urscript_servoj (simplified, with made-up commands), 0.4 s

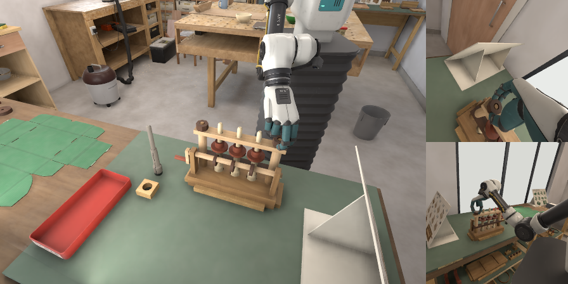R joints 32 6 95 9 -89 -4, 576 -255 230, 0 0 -100, 100 10 0, 27, tips 14 26 124, 24 68 125, 6 69 125, -10 41 57, -22 41 52. Torso joints 447. Base. Camera 1037 -431 607, -76 0 -65, -1 100 1
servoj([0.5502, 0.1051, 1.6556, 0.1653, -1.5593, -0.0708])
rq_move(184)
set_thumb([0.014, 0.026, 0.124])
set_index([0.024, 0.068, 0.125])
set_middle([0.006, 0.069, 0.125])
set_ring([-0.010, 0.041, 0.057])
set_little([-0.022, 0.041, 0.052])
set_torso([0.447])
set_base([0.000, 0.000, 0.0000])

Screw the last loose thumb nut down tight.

servoj([0.6193, -0.1331, 1.4237, -0.6064, -1.5907, 0.7553])
rq_move(223)
set_thumb([0.017, 0.047, 0.118])
set_index([0.022, 0.057, 0.122])
set_middle([0.006, 0.056, 0.120])
set_ring([-0.010, 0.043, 0.056])
set_little([-0.021, 0.041, 0.052])
set_base([0.000, 0.000, 0.0002])
